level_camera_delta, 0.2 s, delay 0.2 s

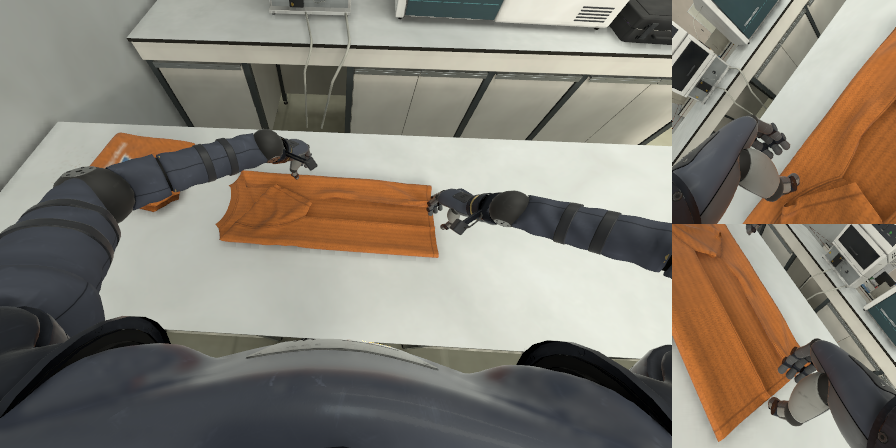R 291 633 355, 0 100 0, -44 0 90, 36, tips 15 21 124, 21 72 125, 4 72 125, -12 72 122, -28 75 109. L -110 618 520, -5 100 4, -41 1 -91, 36, tips 15 -21 124, 21 -72 125, 4 -72 125, -13 -73 122, -28 -75 110. Base. Head 3 62. Camera 725, 0 88 47, 100 0 0

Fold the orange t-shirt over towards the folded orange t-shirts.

R504495487499482500499t500500500i500500500m500500500r500500500l500500500 L546496491501515503500t500501500i500500500m500500500r500500500l500500500 B500500500 E501499
